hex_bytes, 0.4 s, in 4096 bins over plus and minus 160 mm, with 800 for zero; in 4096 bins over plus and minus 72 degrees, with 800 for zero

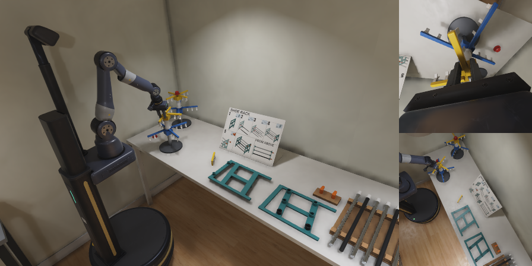R -321 678 1516, 6 96 26, -98 0 21, 23. Base. Camera 960, -5 48 88, 100 10 0

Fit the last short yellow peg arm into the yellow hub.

7FF7FB75C800800800C63800800800
